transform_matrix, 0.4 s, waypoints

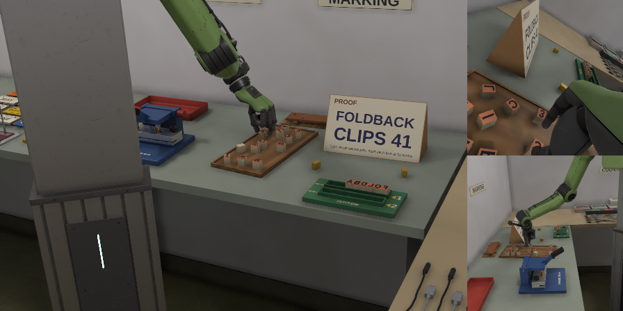R 300 -478 66, 3 -3 -100, -75 -67 0, 17, tips 15 25 124, 15 69 125, 6 43 74, -10 40 66. Base. Camera -1523 -130 813, 90 -13 -41, -17 -98 -6
matrix: 0.666 -0.745 0.033 0.300 -0.745 -0.667 -0.033 -0.478 0.047 -0.003 -0.999 0.066; gripper: 0.017; thumb: 0.015 0.025 0.124; index: 0.015 0.069 0.125; middle: 0.006 0.043 0.074; ring: -0.010 0.040 0.066
base: 0.000 0.000 0.000

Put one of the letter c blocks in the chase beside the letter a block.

matrix: 0.588 -0.809 0.015 0.305 -0.808 -0.588 -0.034 -0.466 0.037 0.008 -0.999 0.062; thumb: 0.016 0.025 0.124; ring: -0.010 0.040 0.065
